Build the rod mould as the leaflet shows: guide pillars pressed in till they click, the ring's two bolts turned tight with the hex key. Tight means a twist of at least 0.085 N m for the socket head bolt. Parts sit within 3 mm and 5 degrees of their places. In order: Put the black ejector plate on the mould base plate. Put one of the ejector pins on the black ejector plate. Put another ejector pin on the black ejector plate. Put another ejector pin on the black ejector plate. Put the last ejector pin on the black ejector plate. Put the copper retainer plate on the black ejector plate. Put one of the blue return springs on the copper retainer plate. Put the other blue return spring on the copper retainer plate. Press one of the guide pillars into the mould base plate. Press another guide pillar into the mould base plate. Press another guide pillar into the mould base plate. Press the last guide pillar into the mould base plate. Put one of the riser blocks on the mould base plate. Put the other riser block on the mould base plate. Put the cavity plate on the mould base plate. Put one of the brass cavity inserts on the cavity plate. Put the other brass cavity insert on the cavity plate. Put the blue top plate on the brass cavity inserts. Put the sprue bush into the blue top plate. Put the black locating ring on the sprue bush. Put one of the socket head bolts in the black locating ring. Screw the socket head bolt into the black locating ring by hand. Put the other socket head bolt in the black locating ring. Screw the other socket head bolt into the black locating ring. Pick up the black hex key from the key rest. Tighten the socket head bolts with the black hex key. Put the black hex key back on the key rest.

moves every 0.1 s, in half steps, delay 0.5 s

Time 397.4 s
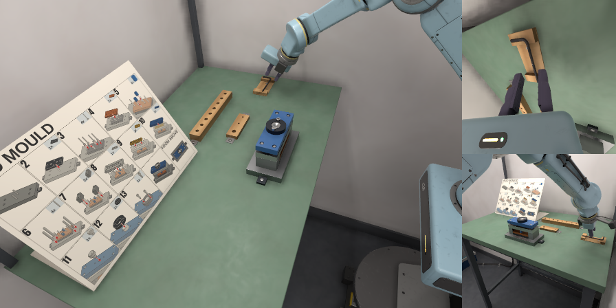C546 R531632470471591529583539461032e590543401

R501500497499500498500
R500500500
hold
hold
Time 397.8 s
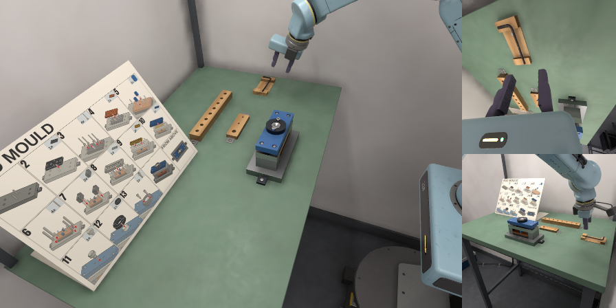C546 R539620462481596518588525459040e593536394

hold
hold
hold
hold
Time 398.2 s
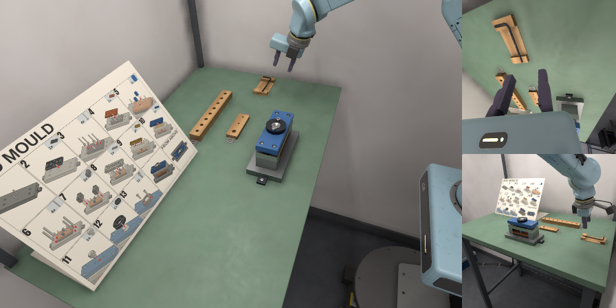C546 R539619461482597518588524459040e593535394

hold
hold
hold
hold
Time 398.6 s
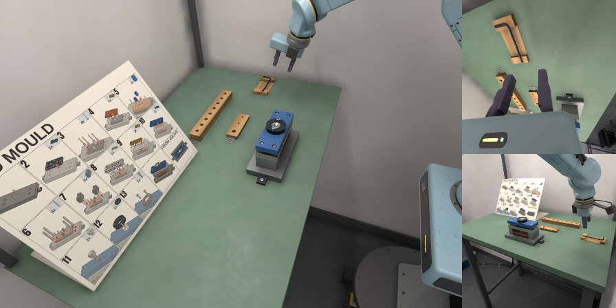C546 R539619461482597518588524459040e593535394

hold
hold
hold
hold
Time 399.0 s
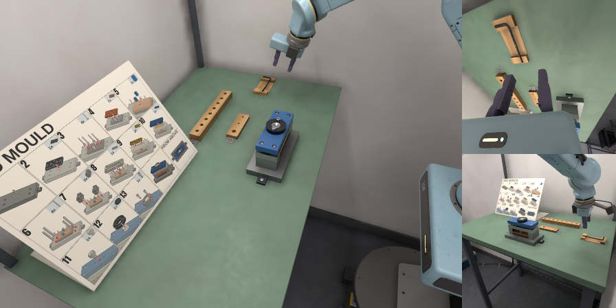C546 R539619461482597518588524459040e593536394

done
